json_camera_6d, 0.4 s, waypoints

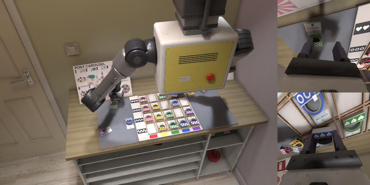R 258 -2 1625, 5 73 68, -99 -4 11, 50. L -154 55 1596, 4 73 68, 97 12 -19, 60. Base. Camera 1183, -5 -73 -68
{"right": {"position": [0.258, -0.002, 1.625], "rotation": [-0.107, 0.681, -0.724, -0.993, -0.039, 0.110], "gripper": 0.050}, "left": {"position": [-0.154, 0.055, 1.596], "rotation": [0.223, -0.671, 0.707, 0.974, 0.122, -0.192], "gripper": 0.060}, "base": [0.000, 0.000, 0.000]}

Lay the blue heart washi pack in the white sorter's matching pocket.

{"right": {"position": [0.243, -0.006, 1.638], "rotation": [0.180, 0.664, -0.726, -0.982, 0.158, -0.099], "gripper": 0.049}, "left": {"position": [-0.184, 0.066, 1.598], "rotation": [-0.032, -0.680, 0.733, 0.998, -0.056, -0.008], "gripper": 0.060}, "base": [0.000, 0.000, 0.000]}
